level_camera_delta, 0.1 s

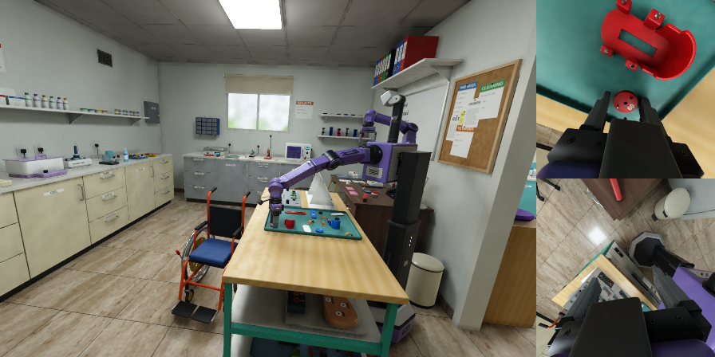R 814 62 1854, 0 100 0, 81 0 -59, 94. L 59 507 1143, 0 100 0, 21 0 -98, 53. Base. Camera 523, 1 22 98, 100 -5 0

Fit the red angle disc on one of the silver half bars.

R500500500 L500500500 B500500500
